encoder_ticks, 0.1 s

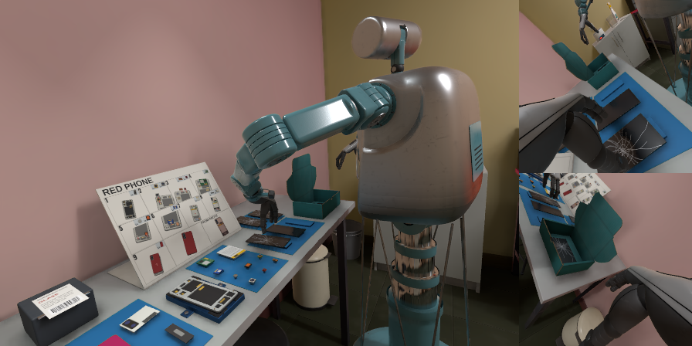R joints 2 88 -14 125 77 -40 1, 390 -328 153, 0 0 -100, 81 59 0, 96, tips 15 -12 123, 21 106 124, 4 106 125. L joints 55 78 -79 108 108 -40 -59, 374 309 67, 0 -2 -100, -34 94 -1, 74, tips 15 -2 125, 21 -91 125, 4 -92 125. Torso joints 341. Base. Camera -271 951 433, 71 -68 -19, -70 -70 -9
2071,3047,1888,3474,2924,1593,2059,96,15,-12,123,21,106,124,4,106,125,2678,2934,1149,3278,3276,1594,1375,74,15,-2,125,21,-91,125,4,-92,125,341,0,0,2048

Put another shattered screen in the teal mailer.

2070,3048,1888,3474,2925,1595,2059,96,15,-12,123,21,106,124,4,106,125,2659,2916,1152,3233,3315,1586,1292,74,15,-2,124,21,-92,125,4,-92,125,341,0,0,2048
